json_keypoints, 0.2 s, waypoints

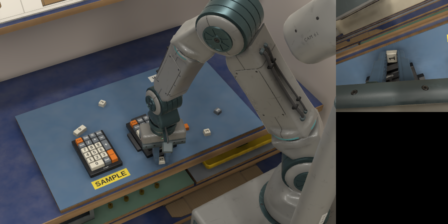R 372 177 32, 1 0 -100, 32 95 1, 17. Camera -366 642 1104, 58 -38 -72, -52 -85 3
{"arm": {"points": [371.2, 176.0, 152.2, 366.1, 159.3, 32.1, 377.8, 193.9, 32.3]}}

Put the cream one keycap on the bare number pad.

{"arm": {"points": [370.9, 175.5, 169.4, 368.6, 166.6, 49.4, 375.0, 185.5, 49.5]}}
